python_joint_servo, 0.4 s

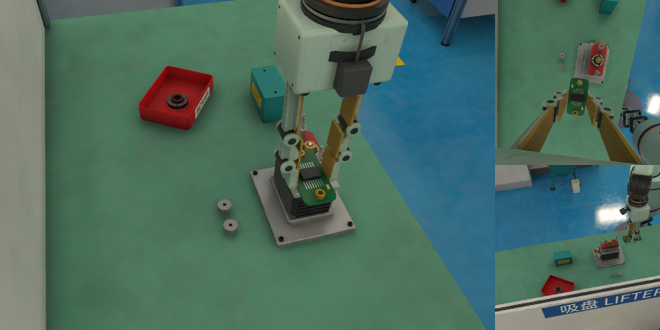R joints -48 29 118 1 32 -118, 458 489 231, 0 1 -100, -25 -97 -1, 47. Torso joints 166. Base. Camera 102 818 732, 58 -36 -73, -50 -87 3
arm.servo_j([-0.846, 0.507, 2.063, 0.018, 0.564, -2.063])
arm.gripper.move(0.047)
torso.move(0.166)
base.move(0.000, 0.000, 0.000)

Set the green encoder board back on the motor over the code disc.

arm.servo_j([-0.724, 0.475, 2.013, 0.003, 0.653, -2.172])
arm.gripper.move(0.041)
